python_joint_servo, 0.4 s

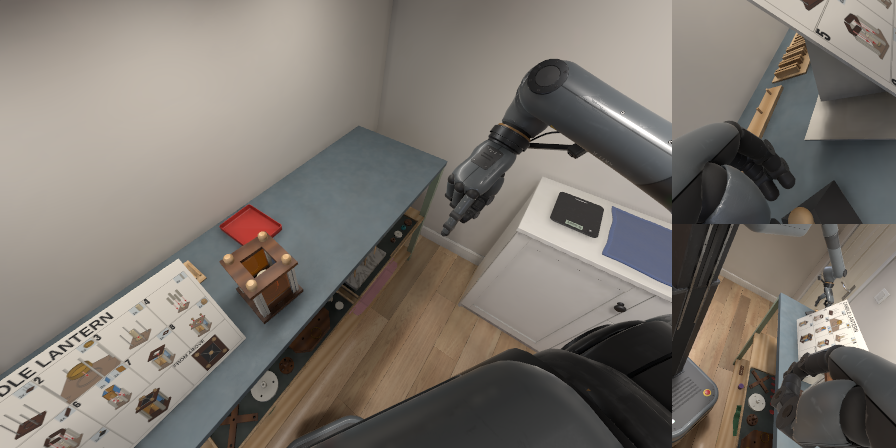R joints -15 83 25 114 125 -97 -76, 373 -394 407, -3 -2 -100, -17 99 -1, 0, tips 35 77 94, 30 110 121, 6 40 65, -13 37 60. L joints -22 75 -11 64 138 -40 -84, 294 655 87, 0 -1 -100, -96 29 0, 40, tips 17 -19 124, 26 -75 125, 6 -75 125, -13 -40 67. Torso joints 899. Base. Camera 123 -28 801, 61 -23 -76, -35 -94 0
right.servo_j([-0.256, 1.445, 0.433, 1.982, 2.177, -1.697, -1.327])
right.gripper.move(0.000)
right.move_thumb(0.035, 0.077, 0.094)
right.move_index(0.030, 0.110, 0.121)
right.move_middle(0.006, 0.040, 0.065)
right.move_ring(-0.013, 0.037, 0.060)
left.servo_j([-0.385, 1.300, -0.189, 1.121, 2.416, -0.702, -1.462])
left.gripper.move(0.040)
left.move_thumb(0.017, -0.019, 0.124)
left.move_index(0.026, -0.075, 0.125)
left.move_middle(0.006, -0.075, 0.125)
left.move_ring(-0.013, -0.040, 0.067)
torso.move(0.899)
base.move(0.000, 0.000, 0.000)

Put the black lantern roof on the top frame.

right.servo_j([-0.258, 1.443, 0.435, 1.983, 2.177, -1.698, -1.328])
right.move_index(0.029, 0.110, 0.121)
left.servo_j([-0.303, 1.214, -0.214, 1.020, 2.356, -0.730, -1.499])
left.move_middle(0.006, -0.075, 0.124)
left.move_ring(-0.013, -0.040, 0.066)
